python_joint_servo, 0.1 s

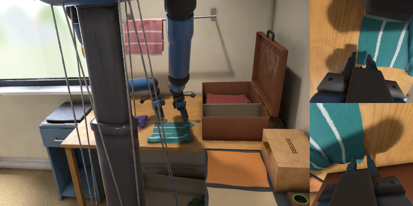R joints -23 22 50 -15 -77 -76, 512 -95 803, 4 -26 -97, 98 21 -2, 33. L joints -17 12 65 11 -73 -64, 482 51 804, 2 -19 -98, -98 -21 2, 33. Torso joints 811. Base. Camera -895 -507 1516, 85 37 -38, 37 -93 -8
right.servo_j([-0.399, 0.380, 0.878, -0.263, -1.336, -1.319])
right.gripper.move(0.033)
left.servo_j([-0.297, 0.213, 1.140, 0.185, -1.277, -1.109])
left.gripper.move(0.033)
torso.move(0.811)
base.move(0.000, 0.000, 0.000)

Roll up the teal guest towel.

right.servo_j([-0.398, 0.416, 0.777, -0.268, -1.273, -1.302])
left.servo_j([-0.299, 0.239, 1.062, 0.185, -1.233, -1.115])
